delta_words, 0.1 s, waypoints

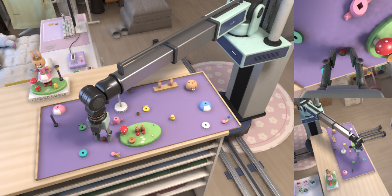R -209 801 573, 0 100 0, 99 0 -15, 38. Base. Camera 1669, -3 71 70, 100 4 0

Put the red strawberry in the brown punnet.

R down 3 tipaway 0 B500500500
